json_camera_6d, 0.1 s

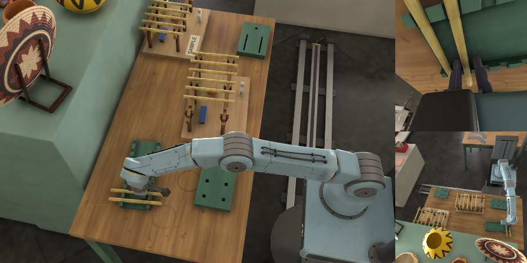R -193 224 1347, 0 53 85, 9 -85 53, 21. Base. Camera 1294, 0 -53 -85
{"arm": {"position": [-0.193, 0.224, 1.347], "rotation": [-0.996, -0.076, 0.048, 0.090, -0.846, 0.526], "gripper": 0.021}, "base": [0.000, 0.000, 0.000]}

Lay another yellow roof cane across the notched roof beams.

{"arm": {"position": [-0.193, 0.225, 1.350], "rotation": [-0.996, -0.074, 0.051, 0.090, -0.845, 0.526], "gripper": 0.021}, "base": [0.000, 0.000, 0.000]}
